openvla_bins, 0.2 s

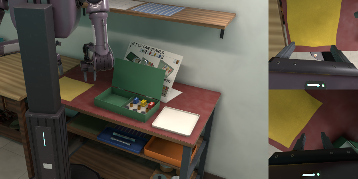R -276 -67 1886, -7 81 58, 96 -9 25, 46. L -484 -115 1837, 7 81 59, 84 27 -47, 106. Base. Camera 1702, 3 -89 -46

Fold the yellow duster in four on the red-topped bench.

119 128 128 125 105 113 108 122 127 145 123 166 153 166 128 128 128
